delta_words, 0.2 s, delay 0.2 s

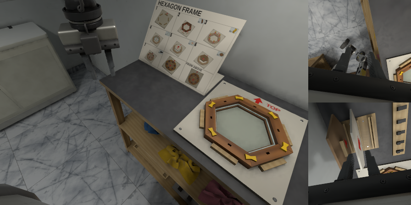R 652 231 112, 0 100 0, -70 0 -72, 27. L -137 233 317, 0 100 0, 96 0 27, 38. Base. Camera 445, 0 75 67, 100 0 0

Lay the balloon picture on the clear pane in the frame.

R left 1 down 25 away 1 tipaway 0 L right 0 B500500500
